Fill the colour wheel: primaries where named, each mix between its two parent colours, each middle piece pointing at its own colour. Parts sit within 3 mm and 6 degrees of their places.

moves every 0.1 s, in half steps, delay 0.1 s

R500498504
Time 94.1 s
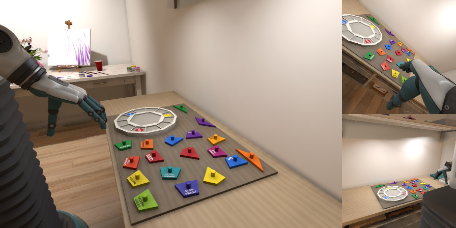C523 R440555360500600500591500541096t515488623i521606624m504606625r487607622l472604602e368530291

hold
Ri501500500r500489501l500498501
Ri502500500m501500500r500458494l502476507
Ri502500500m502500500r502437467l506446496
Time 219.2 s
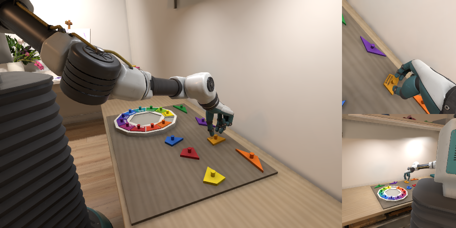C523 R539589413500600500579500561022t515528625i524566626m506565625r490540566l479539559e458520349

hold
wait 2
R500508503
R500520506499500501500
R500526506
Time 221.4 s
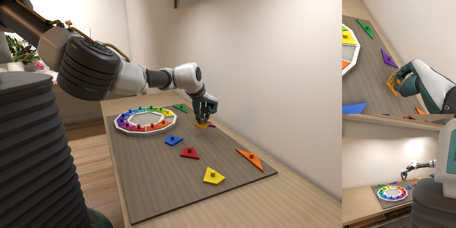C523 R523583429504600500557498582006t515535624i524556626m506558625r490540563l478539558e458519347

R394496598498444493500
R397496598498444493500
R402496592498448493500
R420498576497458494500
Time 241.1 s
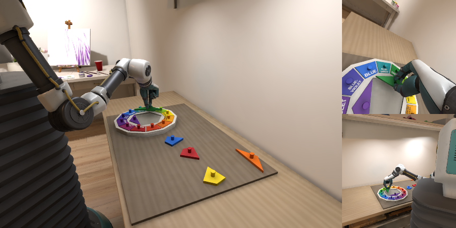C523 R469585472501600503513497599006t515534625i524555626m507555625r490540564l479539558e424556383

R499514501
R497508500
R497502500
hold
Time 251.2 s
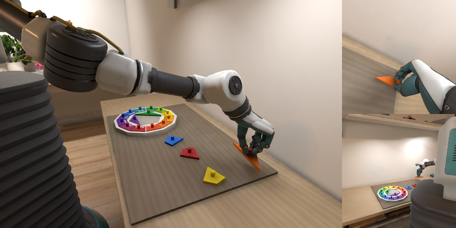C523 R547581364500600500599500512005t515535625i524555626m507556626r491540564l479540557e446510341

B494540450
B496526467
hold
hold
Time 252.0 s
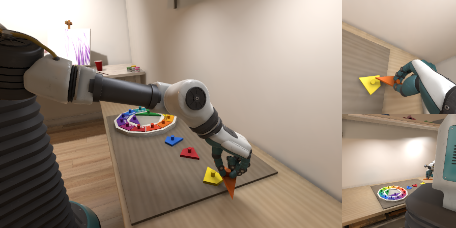C523 R532581348500600500600500502005t515535625i524555626m507556626r491540564l479540557e429511336

hold
Rt500503499m499499499r499501499
hold
hold
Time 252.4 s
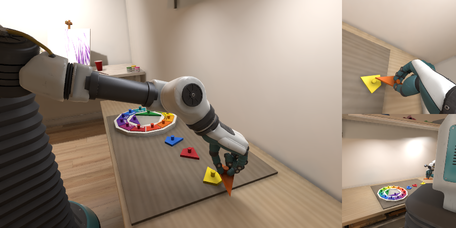C523 R531580348500600500600500502005t514535624i524555626m506556625r490541563l479540557e429511337

hold
R489494510500502500500
R483494525500506500500
R467496557498512499500
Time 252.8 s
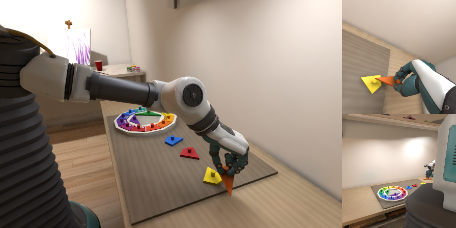C523 R531580350500600500600500501005t514535624i524555626m506556625r490541563l478540557e428511336

R451498587498518499500
R436500613498524499500
R431500626500528500500
R431498631501530498500
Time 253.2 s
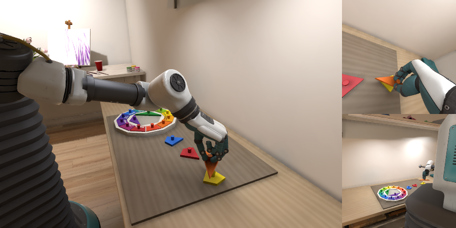C523 R521581368500600499599499487005t514535624i524555626m506556625r490541563l478540557e425516335

R430498635501530498500
R430500635500528500500
R430500635500528500500
R431500634498528499500
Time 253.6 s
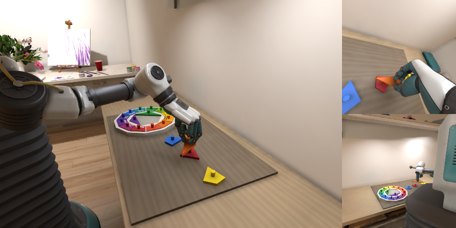C523 R508581394501600500595499468005t514535624i524555626m506556625r490541563l478540557e418537353

R431500634498530499500
R430500635497530501500
R429500634500528500500
R430500633500528500500
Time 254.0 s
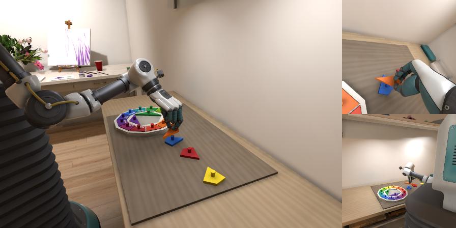C523 R495582419502600499587498450005t514535624i524555626m506556625r490541563l478540557e409551384

R432500629498528499500
R433500627498528499500
R435500620498526499500
R446498601501522498500
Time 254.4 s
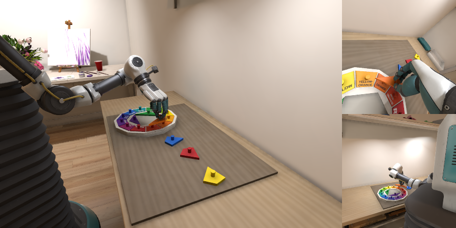C523 R483582442502600498577497436005t514535624i524555626m506556625r490541563l478540557e401550410

R457498577501518498500
R474504545
R485512521500506500500
R493518508
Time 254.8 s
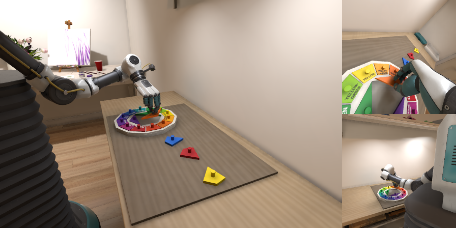C523 R477584453503600498571497429005t514535624i524555626m506556625r490541563l478540557e397547420

R496520502
R497516501
R498510499
R498502499
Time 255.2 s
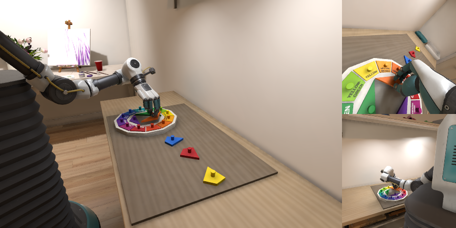C523 R477587454502600498570497429005t514535624i524555626m506556625r490541563l478540557e397547420

R498500499
hold
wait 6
R499498497
hold
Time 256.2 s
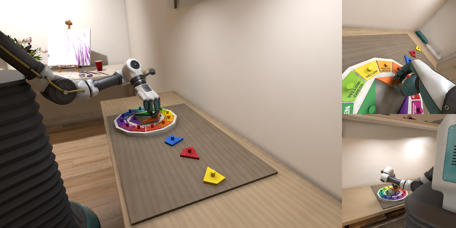C523 R477588454502600498570497429005t514535624i524555626m506556625r490541563l478540557e397547420

hold
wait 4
R495496497
R494498494501500498500
R494502494
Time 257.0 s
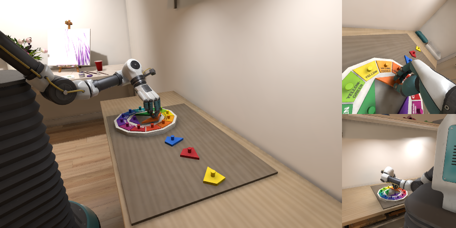C523 R477588453502600498570497429005t514535624i524555626m506556625r490541563l478540557e397547420

R497506498
R498508499
R498508499
R501504498
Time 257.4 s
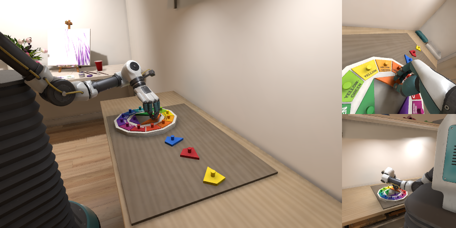C523 R477590453503600498570497429005t514535624i524555626m506556625r490541563l478540557e396548419

R501502498
R501500498
hold
R498498499
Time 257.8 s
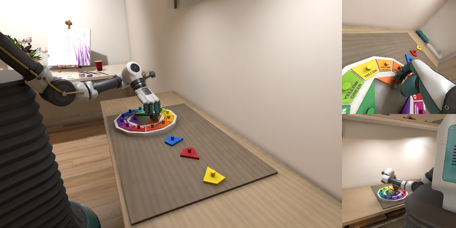C523 R478591452503600498570497429005t514535624i524555626m506556625r490541563l478540557e397548419

hold
hold
Rt500501500i500499500
R498494499t500499500i500499500m500500501
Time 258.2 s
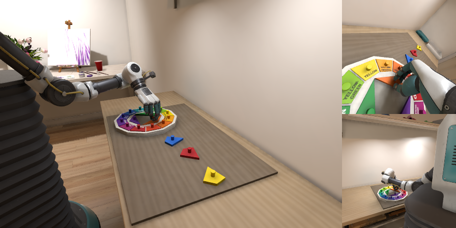C523 R478591452503600498570497429005t514535624i524555626m506556625r490541563l478540557e397548419

R498492499t500498500i500502500m500502500
R498490499t500496500i500505500m500505500
R497488501t500492500i501513500m500509500r500500501l500500501
R497482501t501494500i500509500r500500502
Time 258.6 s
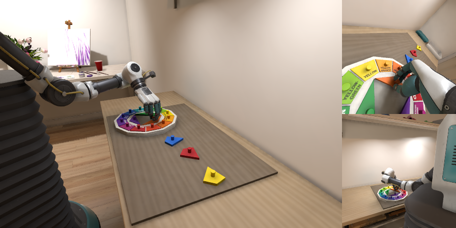C523 R478590452503600498570497429011t514532625i525558626m506559625r490541563l478540557e397548419

R497474501t501497500i499505500
R498466499l500500501
R502466489r500500501
R512470472500504500500
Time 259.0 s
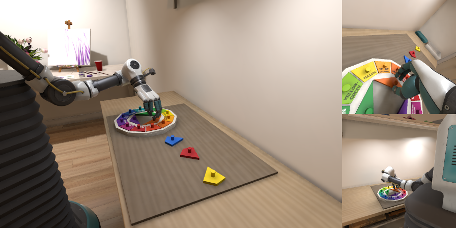C523 R478586452503600498570497429023t515528625i524566626m506565626r490541565l478540559e397548419

R532482437500508500500l501499501
R550490402502512501500
R565496373502514504500
R570496365502514504500
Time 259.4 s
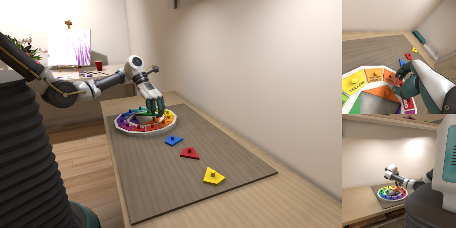C523 R485583439502600499567497425023t515528625i524566626m506565626r490541566l479539560e405549408

R565494376501514503500
R553496397501512503500
R533502431
R516512461500504500500
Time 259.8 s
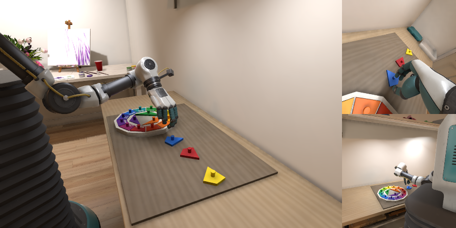C523 R496583417500600500560500420023t515528625i524566626m506565626r490541566l479539560e414547393

R504520486
R500524496
R498520499
R497512501
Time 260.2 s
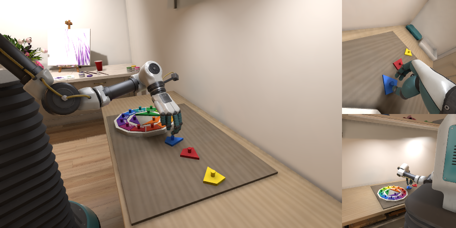C523 R498588414500600500559500419023t515528625i524566626m506565626r490541566l479539560e414547392

hold
hold
hold
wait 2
R499508502
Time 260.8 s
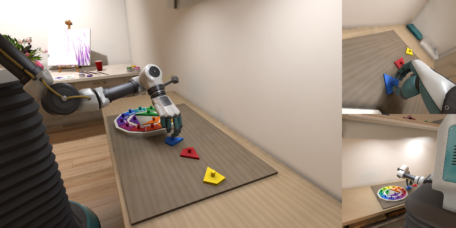C523 R498589414500600500559500419023t515528625i524566626m506565626r490541566l479539560e414547392

R501520503500502500500
R500524504
R499518502t500506500i500494500m500495500
R497510501
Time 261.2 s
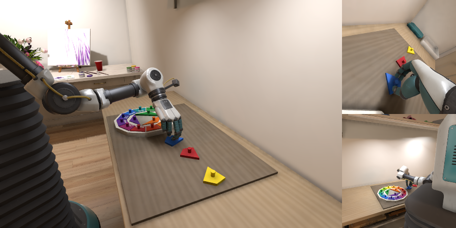C523 R498593415500600500559500419020t515529625i524565626m506564626r490541566l479539560e413547394

R498504499t500506500i500493500m500494500
R497500501t500505500i500493500m500494500
Rt500505500i500493500m500494500
Rt500505500i500493500m500494500
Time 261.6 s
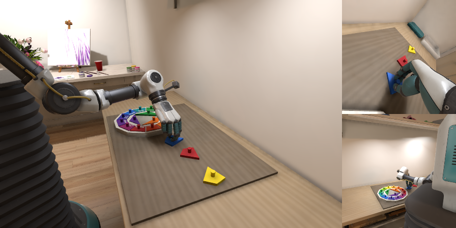C523 R498594415500600500558500419006t515535625i524556626m506557626r490541566l479539560e413547394

Rt500502499i499497499m500499499
R498486499t500503498i499498498m500499498r500500499l500500499
R496472500500498500500i499498498r500500498l500500498
R493452505501490498500
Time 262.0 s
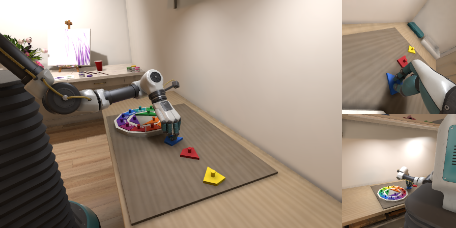C523 R498593415500600500559500419005t515535624i524554626m506556625r490540565l478539559e413547394

R483442518501478498500m500499500
R466446543499448497500
R448458565498420496500
R433476584496396495500
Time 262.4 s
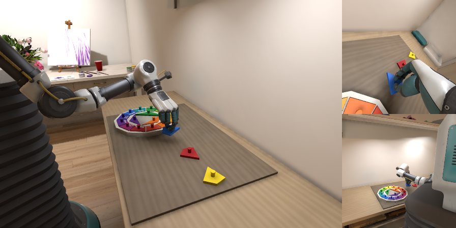C523 R493584422501600500580499440005t515536624i524555626m506556625r490540564l478539558e408551390

R428486592494384494500
R424496595493380496500
R425496597493378496500
R426498596492380498500
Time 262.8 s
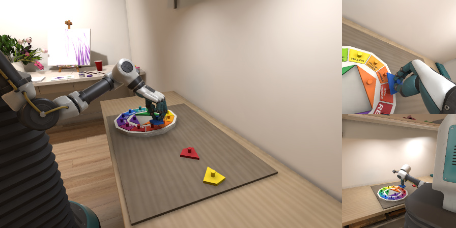C523 R480582439505600497599495511005t515536624i524555626m506556625r490540564l478539558e395557386

R427498598490378497500
R429498595489382498500
R432498590489390498500
R442496575491408499500
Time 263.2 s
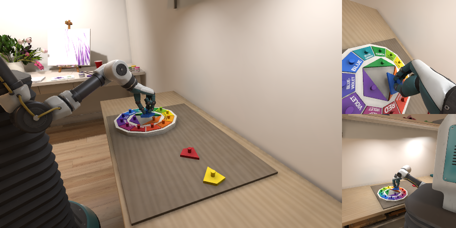C523 R467582456510599495564497576005t515536624i524555626m506556625r490540564l478539558e391558390

R455498557493428500500t501503500r500500499
R472502537495454501500
R484510519497476501500
R493512508499492502500
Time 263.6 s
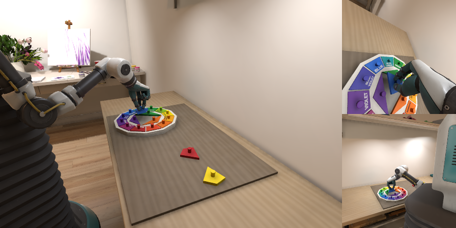C523 R461583464512599495534501594005t515536625i524555626m506556625r490540563l478539558e391557394

R496512502
R497508501502500501500
R497508501
R498506499
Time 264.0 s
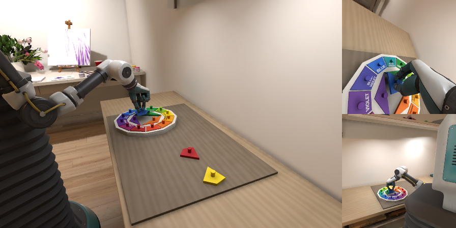C523 R461586465511599495533501594005t515536625i524555626m506556625r490540563l478539558e391558394

hold
hold
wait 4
R496504502496496500500
R498508503494492499500
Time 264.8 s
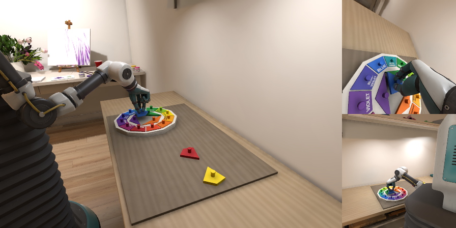C523 R461586465511599495533501594005t515536625i524555626m506556625r490540563l478539558e391558394

R498510503
R498508503
R494504503
R491502504501500503500
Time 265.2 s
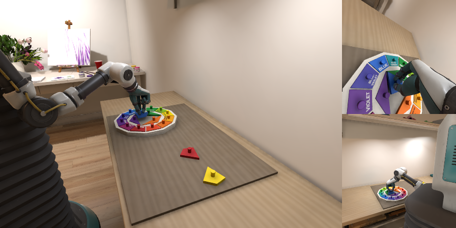C523 R461589465512599493530503595005t515536625i524555626m506556625r490540563l478539558e391557395

R497506501507500511500
R502510497516500521500
R505508496515500518500
R499502497
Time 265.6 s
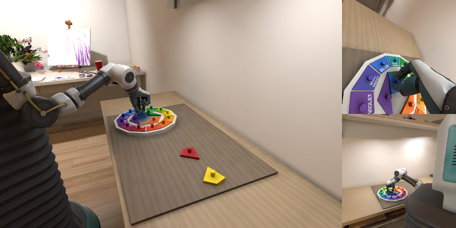C523 R461591465503600499530500595005t515536625i524555626m506556625r490540563l478539558e395557391

hold
R495496501
hold
hold
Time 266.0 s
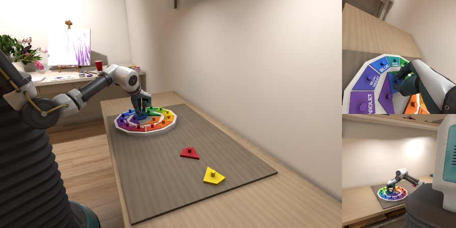C523 R461591465501600501530499595005t515536625i524555626m506556625r490540563l478539558e395557391

Rt501502500i500499500
R497496501t500501500i500499500m500499500
R497494501t500499500i500501500m500501500
R497492501t500497500i500504500m500504500
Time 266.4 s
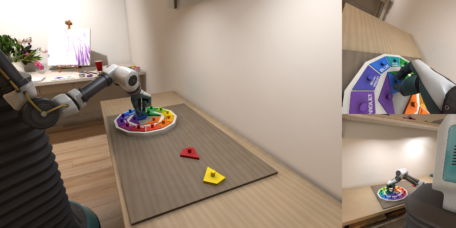C523 R461591465501600501530499595005t515535625i524554626m506556626r490540563l478539558e395557391

R497488501t500495500i500506500m500506500
R497482501t500492500i500511500m500509500r500500501l500500501
R498474499t500495500i500508500m500506500r500500502
R499468497
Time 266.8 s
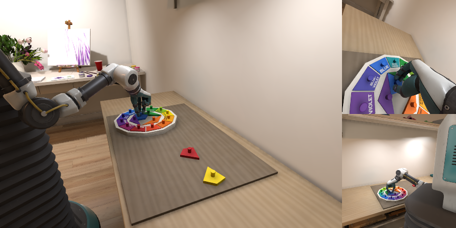C523 R460589466501600501530499595020t515529625i524563626m506564626r490540564l478539558e396556391

R506466490r500500502l501500501
R517470475
R540480443500502500500
R563490407499504502500
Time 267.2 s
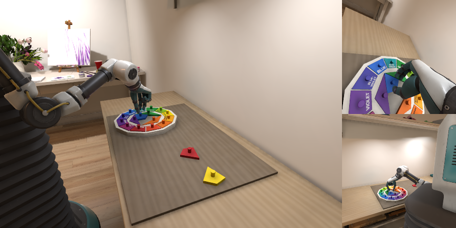C523 R462584463502600501530499595023t515527625i524566626m506566626r490540566l479539559e400555386

R581496381499506502500
R590496369500506500500
R590496365500506500500
R592496366500506500500
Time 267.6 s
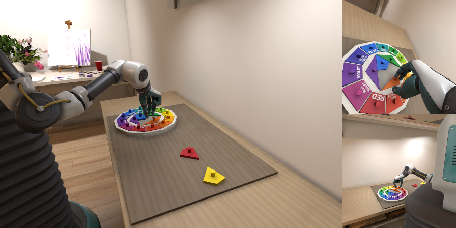C523 R478583441501600500533499594023t515527625i524566626m506566626r490540566l479539559e415543360

R592494366500506500500
R594496367500506500500
R592496366500508500500
R591496368
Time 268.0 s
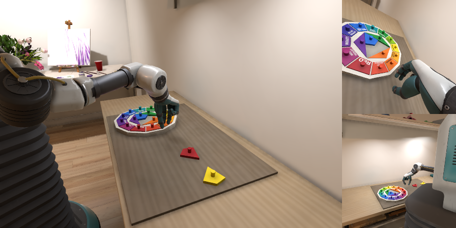C523 R495583416500600500537500593023t515527625i524566626m506566626r490540566l479539559e425524344

R580496382500506500500
R568496403500504500500
R542504436
R523512465
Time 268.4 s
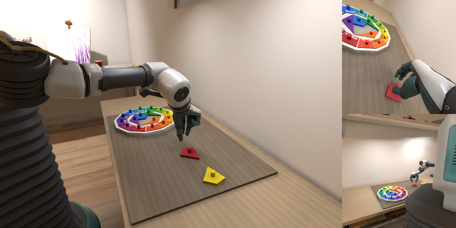C523 R510583394500600501540499592023t515527625i524566626m506566626r490540566l479539559e430517343

R504522489
R499524497
R497520501
R497510501
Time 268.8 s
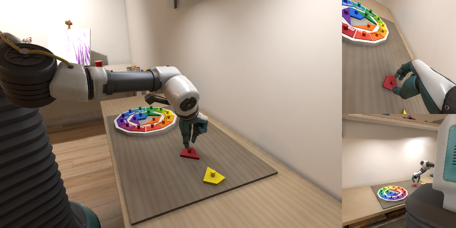C523 R512588391500600500540500592023t515527625i524566626m506566626r490540566l479539559e430520347

hold
hold
hold
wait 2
R500508504500502500500
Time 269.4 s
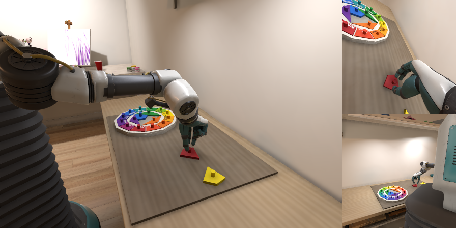C523 R512589391500600500540500592023t515527625i524566626m506566626r490540566l479539559e430521347

R500520507
R499526509499502502500
R497520505t500508500i500494500m500494500
R496510502498500499500
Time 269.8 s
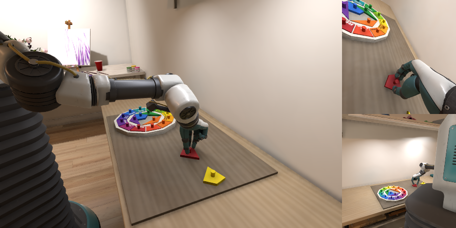C523 R513593393499600500541500591021t515529625i524565626m506565626r490540566l479539559e430524352

R496504500t500508499i500493499m500494499
R498498499t500507499i499493499m500494499
Rt500506500m500495500
R497496501t500501500i500496500m500496500
